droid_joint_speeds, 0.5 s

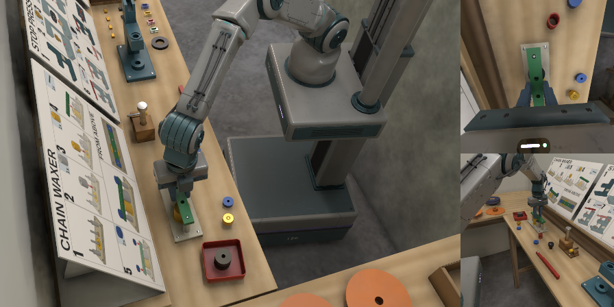R joints -31 49 27 72 -22 64 -42, 498 452 76, 0 0 -100, -98 -20 0, 23. Torso joints 448. Camera 552 1019 996, -16 -58 -79, -99 13 10

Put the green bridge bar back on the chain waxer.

[0.00, 0.03, -0.01, 0.01, -0.01, -0.04, 0.01, 0.99, 0.000]
